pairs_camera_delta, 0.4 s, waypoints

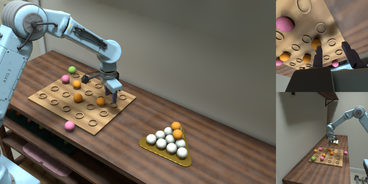R -125 5 1106, -8 80 60, 56 53 -64, 48. Base. Camera 758, 8 -80 -59

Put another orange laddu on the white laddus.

position x=-43 y=-13 z=+25 rotation rx=+0.0 ry=+0.0 rz=+0.2 | base forward=+0 left=+0 turn_left=+0.0
